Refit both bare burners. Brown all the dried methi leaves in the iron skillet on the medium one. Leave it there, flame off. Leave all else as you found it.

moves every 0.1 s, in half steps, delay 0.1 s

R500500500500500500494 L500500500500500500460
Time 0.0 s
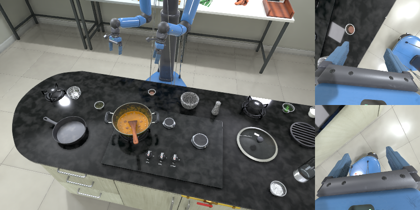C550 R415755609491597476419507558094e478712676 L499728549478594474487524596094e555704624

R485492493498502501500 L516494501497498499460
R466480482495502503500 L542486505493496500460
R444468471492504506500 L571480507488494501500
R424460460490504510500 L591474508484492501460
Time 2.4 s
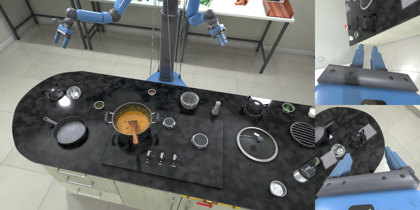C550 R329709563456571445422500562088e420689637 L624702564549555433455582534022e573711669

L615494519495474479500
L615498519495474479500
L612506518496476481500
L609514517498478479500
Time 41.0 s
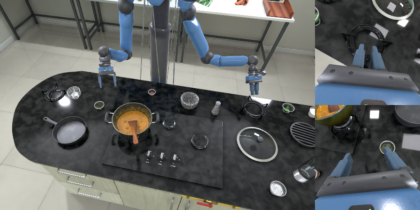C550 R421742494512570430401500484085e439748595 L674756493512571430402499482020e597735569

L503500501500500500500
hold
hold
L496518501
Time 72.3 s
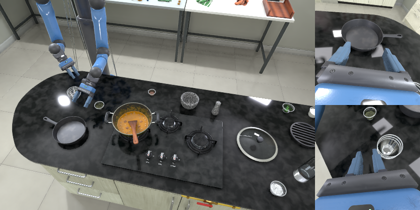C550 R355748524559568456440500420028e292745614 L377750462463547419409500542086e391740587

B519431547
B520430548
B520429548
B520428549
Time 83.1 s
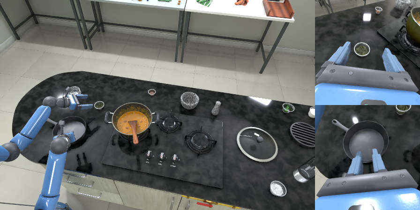C550 R381748406474568568593500536028e386745296 L395750470574547549555500416086e317740371

B527456528
B525460526
B522465523
B519470520
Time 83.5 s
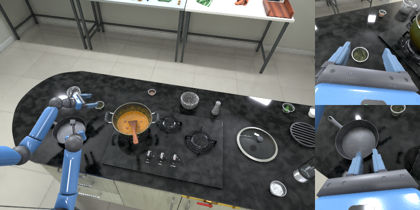C550 R391748407469568566590500543028e402745297 L401750472570547554561500421086e328740368

B516475516
B512480513
B508485509
B505491506
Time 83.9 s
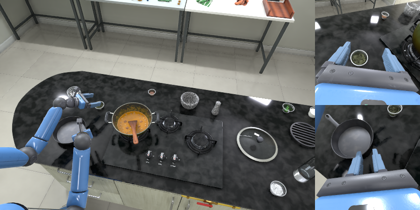C550 R397748408465568565588500547028e414745299 L404750473567547557565500424086e337740366

hold
hold
L496502501498500501500
L493510505493502507500
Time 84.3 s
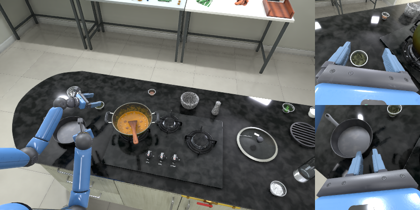C550 R398748408465568564588500548028e417745300 L404750474567547557565500424086e339740366

L490522507489504515500
L485534510484506523500
L482538512479508526500
L482532512481506522500
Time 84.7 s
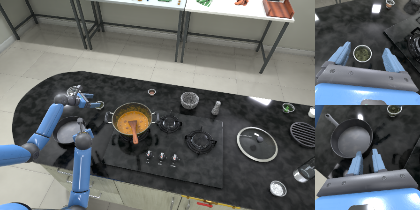C550 R398748408465568564588500548028e417745300 L401756475562561550562501422086e340738371

L486524507486504515500
L493512500491502508500
L497502499
hold
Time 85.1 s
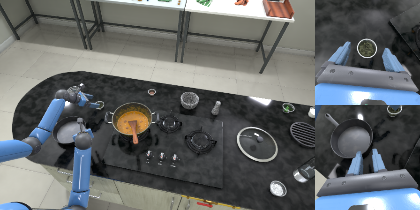C550 R398748408465568564588500548028e417745300 L399760477557571542560499420086e341734377

hold
hold
hold
L515518507
L526536514
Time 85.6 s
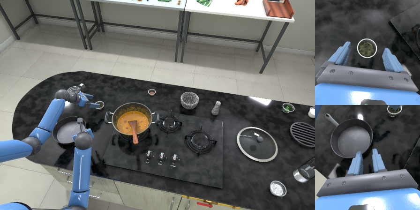C550 R398748408465568564588500548028e417745300 L399761477557570542560499420086e341734377

L526540514
L518538512
L510534508
L505526504
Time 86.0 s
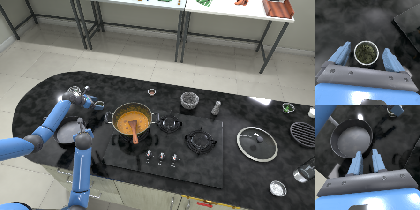C550 R398748408465568564588500548028e417745300 L404770480557571542560499420086e344731380

L503514501
hold
L500500500
L500500500
L500500500500502500474
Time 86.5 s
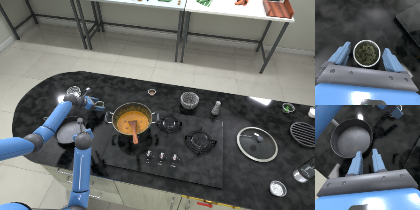C550 R398748408465568564588500548028e417745300 L405773480557571542560499420086e344731380

hold
hold
hold
hold
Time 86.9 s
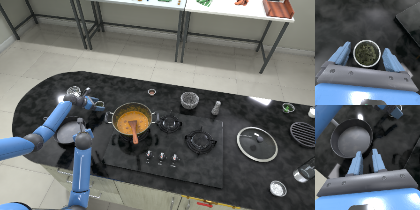C550 R398748408465568564588500548028e417745300 L405773480557571542559499420074e344730380

hold
hold
hold
hold
L500498500500500500490
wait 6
R495484525 L500474500
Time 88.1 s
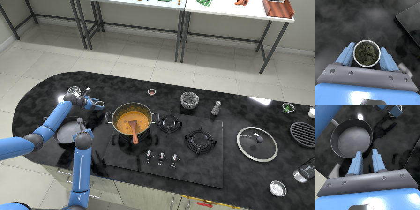C550 R398748408465568564588500548028e417745300 L405772480557571542559499420066e344730381

R489468551 L497448495
R483456575500498500500 L480442478500496500500
R481450588 L460450459500494500500
R480444594 L444460439500494500500
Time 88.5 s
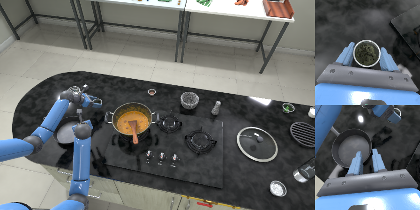C550 R395741421464568564588500548028e416740310 L402763477556571543561500421066e343732378

R482444590499498498500 L432472425500492500500
R484454572 L427478422500490500500
R489466551502500499500 L427478422500490500500
R494484526 L427478422498490501500
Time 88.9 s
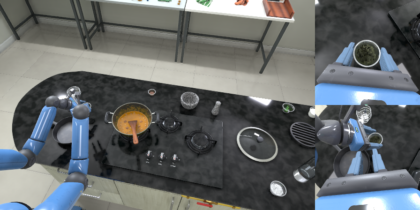C550 R391730439464569563587500549028e415727329 L387756461553570547566500425066e336742364

R498494508 L429480420498490501500
L427484422500490500500
L427492422500488500500
L428508423500486500500
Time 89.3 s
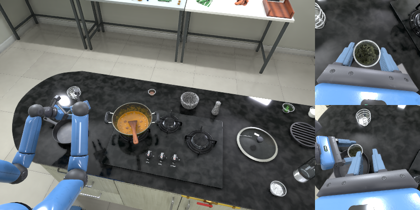C550 R391729441465569564587500549028e414725332 L371752444549571551572500430066e330748347

L431522428500486500500
L446530442498490501500
L464528462498494501500
L483518482500496500500
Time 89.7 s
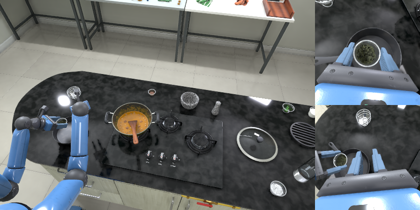C550 R391729441465568564587499549028e414725332 L358757429544571555578500437066e325750326

L495506496
hold
hold
hold
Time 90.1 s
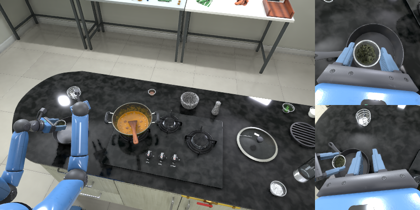C550 R391729441465569564587500549028e414725332 L357758429544571555578500438066e325750324

hold
L500500500498506508500
L498502501495512518500
L499504503495518528500
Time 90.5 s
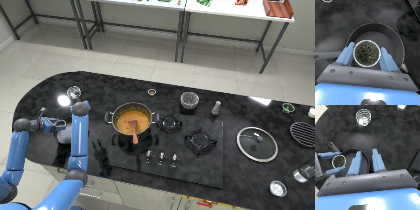C550 R391729441465569564587499549028e414725332 L357759429542574552575504435066e325750327

L501504504494524538500
L501504504496530547500
L500504507497534553500
L502504506500534553500
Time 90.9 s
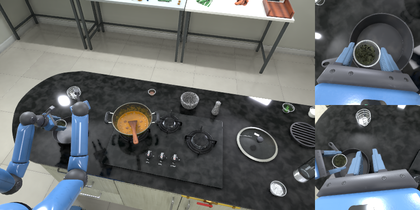C550 R391729441465569564587499549028e414725332 L357760430524587543554524420066e328749338

L505502507502532552500
L506502505506532552500
L508502504508532548500
L507504503512528543500
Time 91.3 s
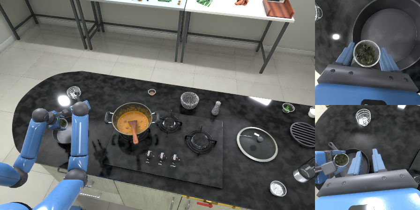C550 R391729441465569564587499549028e414725332 L358761432502591542525540412066e331749343

L507502503513526537500
L507502500514524534500
L507502500514522531500
L507500500514522531500
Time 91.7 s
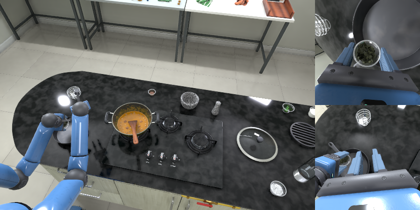C550 R391729441465569564587499549028e414725332 L360761432486584552494552415066e333749341

L507498500516522530500
L509496499518522529500
L508496497519522528500
L508494497521522527500
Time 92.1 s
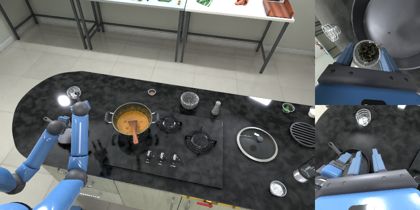C550 R391729441465569564587499549028e414725332 L361761432478573565468557425066e331749336

L507494495521522527500
L508494494524522527500
L508494494525524526500
L508490494526524524500
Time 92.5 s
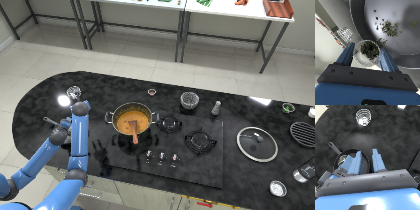C550 R391729441465569564587500549028e414725332 L363760431477553582441559445066e325750327

L505486494525522522500
L505482494527522522500
L505480494529522521500
L506478491528522520500
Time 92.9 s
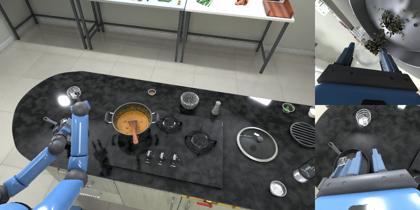C550 R391729441465569564587499549028e414725332 L365757430483535592426557465066e319750321

L504476492530522518500
L503474493530522516500
L502474492530522516500
L502478492523516513500
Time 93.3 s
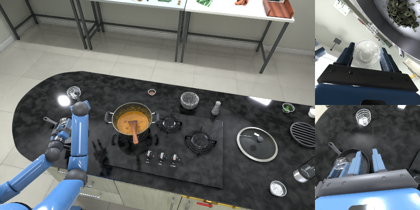C550 R391729441465569564587499549028e414725332 L366751429496512599415551491066e312748314

L503486493516512509500
hold
L500498500503502501500
hold
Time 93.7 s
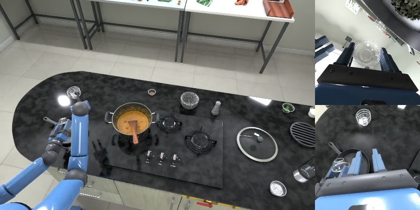C550 R391729441465569564587499549028e414725332 L366749427504502600412547502066e309747310

hold
L498504501493494497500
L498510504484488491500
L497520509475482485500
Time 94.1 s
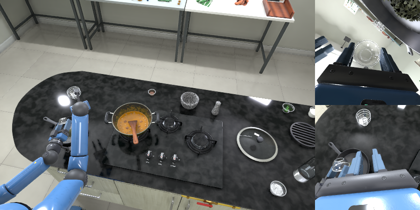C550 R391729441465569564587499549028e414725332 L366750428501505600412548498066e310747311

L495528511468474481500
L493534512459468475500
L492536510451464468500
L490530510448460460500
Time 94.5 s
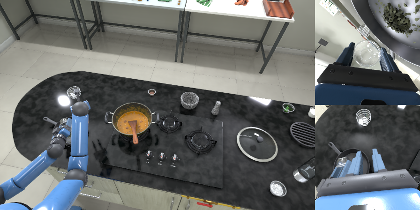C550 R391729441465569564587499549028e414725332 L364756430484533593425557467066e316749318

L488522508451460456500
L486514507456458453500
L485508506461458449500
L485504503464458444500
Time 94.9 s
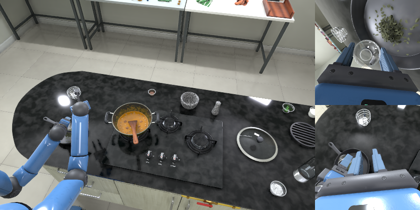C550 R391729441465569564587499549028e414725332 L362761432477569568463558428066e329750331

L486500500469458441500
L486496497474458440500
L487494495478460440500
L490492492484460438500
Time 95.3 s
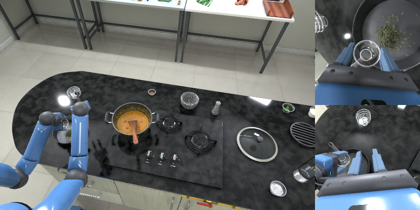C550 R391729441465569564587500549028e414725332 L359761432496589546513546412066e333749342

L492492491490458436500
L493494490495458436500
L498494489499460435500
L502494492504462439500
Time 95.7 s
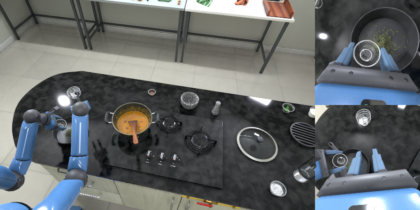C550 R391729441465569564587500549028e414725332 L357760430526587543557522421066e328749339

L505490497507468447500
L525476515506490462500
L546462539504514478500
L561466560500528490500
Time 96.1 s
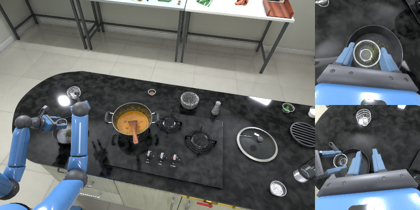C550 R391729441465568564587499549028e414725332 L362754433549571550570501429066e326750334

L569478569499532496500
L573490574500530500500
L574500573501524502500
L573510574500516500500
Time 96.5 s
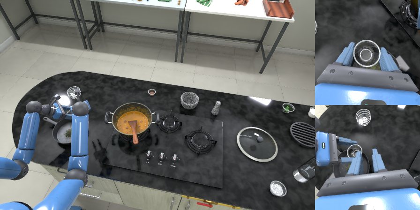C550 R391729441465569564587499549028e414725332 L376752448559571538555499417066e329747352

R501498497 L571518575500508500500
L569524576
L568530577503496501500
L565534577503490501500
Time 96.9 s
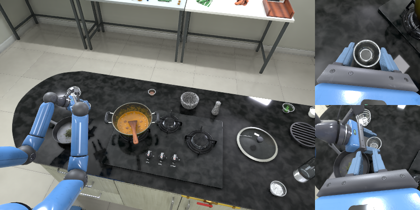C550 R391729441465569564587499549028e414725332 L391756464561571535550499414066e335740368

L563534574501486502500
L551528557501486502500
L534522540501488502500
L516512520
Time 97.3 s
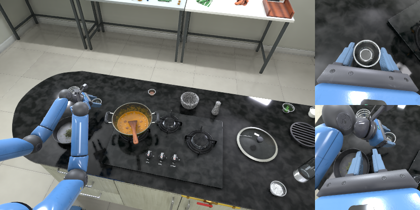C550 R391729441465569564587499549028e414725332 L404763479558571540558499419066e343732379

hold
hold
hold
L499524498502498499500
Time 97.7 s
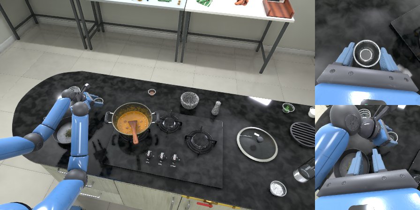C550 R391729441465569564587499549028e414725332 L405764480557571542559500420066e345730381

L500546500
L500544500
L500528500
L499514498
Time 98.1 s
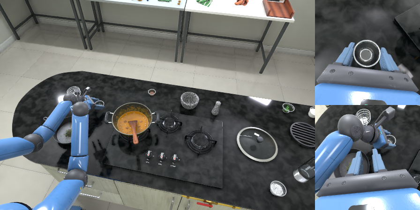C550 R391729441465569564587500549028e414725332 L405772481557570543560500420066e344731380

hold
hold
hold
L500502500498500501518
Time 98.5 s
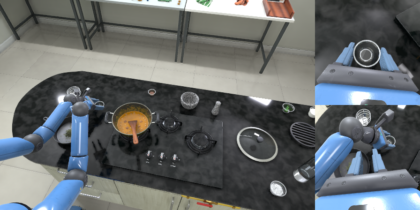C550 R391729441465568564587499549028e414725332 L405773480557570543560500420066e344731380

hold
L500502500500500500500
hold
hold
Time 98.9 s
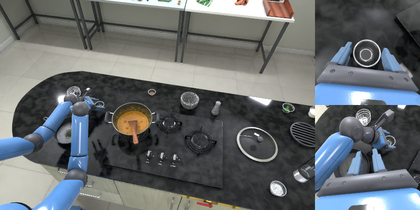C550 R391729441465569564587499549028e414725332 L405773480557571542560500420083e344731380

hold
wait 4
L502498499
hold
hold
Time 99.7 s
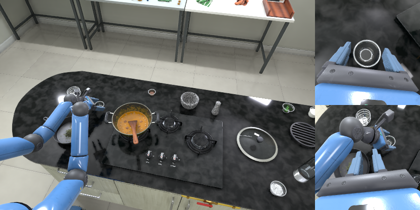C550 R391729441465569564587499549028e414725332 L405773480557571543560500420084e344731380

L500500500
hold
R500504500498500501500 L500496500
R499530498495504506500 L496476498
R499560498489508512500 L492452496
R499588496484512516500 L488440493505504504500
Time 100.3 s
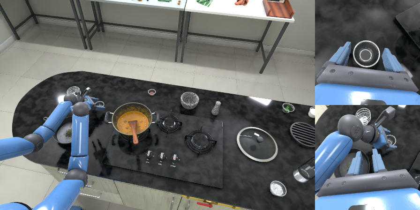C550 R391732441464569563588502548028e414725332 L405771480557570543560500420084e344731380

R499598496481514518500 L487440495508510509500
R499588496484512516500 L484452499519520516500
R501562497488508511500 L481468501527530525500
R499532498 L474476498535538534500
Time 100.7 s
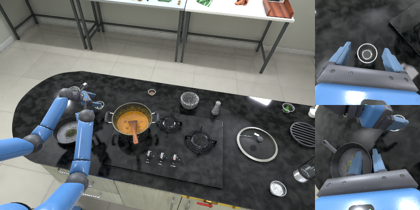C550 R391751440461572557590519538028e415728329 L402759479555571544553510416084e343731379

R500508500498502501500 L470472499540544538500
L465472495540548541500
L464474493541550542500
L463478489541550545500
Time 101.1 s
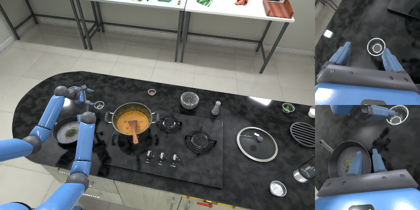C550 R391756440460573556591522536028e415728329 L395753479550573547517545412084e342733378

L464482486539548546500
L463486482536550546500
L462488480536550546500
L461490478534550547500
